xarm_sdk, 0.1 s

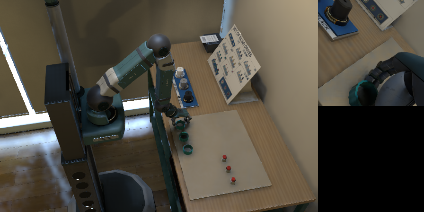R 453 92 33, 0 0 -100, 98 19 0, 44, tips 15 16 124, 24 75 125, 7 76 125. Base. Camera 120 -1072 1434, 13 68 -72, 98 -20 -1
arm.set_servo_cartesian([452.9, 92.0, 32.7, -180.0, 0.0, 101.0])
arm.set_gripper_position(390)
arm.move_thumb(15.2, 16.3, 124.3)
arm.move_index(23.9, 75.3, 125.2)
arm.move_middle(6.7, 75.6, 125.0)
base.move(0.0, 0.0, 0.0)

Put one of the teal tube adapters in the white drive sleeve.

arm.set_servo_cartesian([454.4, 94.8, 48.2, -180.0, 0.0, 101.3])
arm.set_gripper_position(258)
arm.move_thumb(16.0, 30.0, 122.4)
arm.move_index(22.9, 67.3, 124.2)
arm.move_middle(5.7, 68.7, 123.2)
